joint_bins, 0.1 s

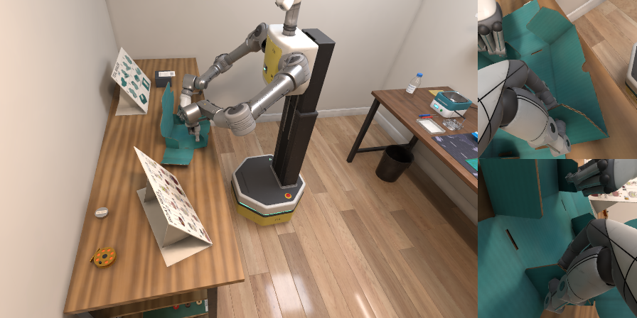R joints 29 40 -48 110 47 -50 -39, 609 -108 43, 46 0 -89, 3 100 1, 0, tips 18 40 122, 20 54 121, 7 49 68, -11 46 60. L joints 65 49 -87 108 83 -48 -17, 538 109 50, -7 21 -97, -2 98 21, 0, tips 18 -38 120, 21 -55 123, 7 -48 68, -11 -47 60. Torso joints 744. Base. Camera 660 1278 1022, -22 -69 -69, -97 25 6

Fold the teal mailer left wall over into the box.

128 128 128 129 128 128 128 0 128 128 128 128 128 128 128 128 128 128 128 128 127 127 128 126 128 128 126 0 128 129 129 128 128 128 128 128 128 128 128 128 128 128 128 128
